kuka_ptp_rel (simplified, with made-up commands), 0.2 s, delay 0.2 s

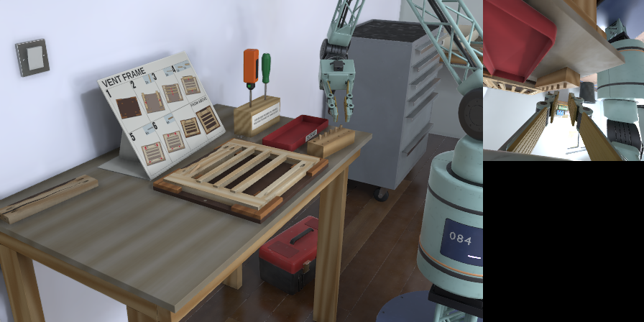R joints 120 43 113 27 86 12, -56 -462 89, 79 45 -42, -50 87 0, 26. Torso joints 23. Camera 1458 133 627, -77 -50 -40, -54 84 -1

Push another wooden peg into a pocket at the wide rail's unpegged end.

PTP_REL {A1 -0.01, A2 0.80, A3 0.01, A4 0.04, A5 -0.72, A6 -0.37}
